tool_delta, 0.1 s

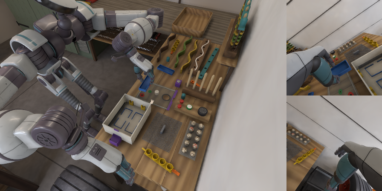R -116 597 171, -1 100 0, 90 1 -44, 119, tips 21 -14 152, 30 130 154, 6 130 155. L 7 700 675, 15 99 -8, -89 17 43, 23, tips 23 -29 154, 22 -88 154, 9 -56 79. Base. Camera 880, -1 78 63, 100 2 0

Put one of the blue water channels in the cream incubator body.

R500500500500500500500t500500500 L555502511503500500485t501490498i502511498m500500500 B500500500
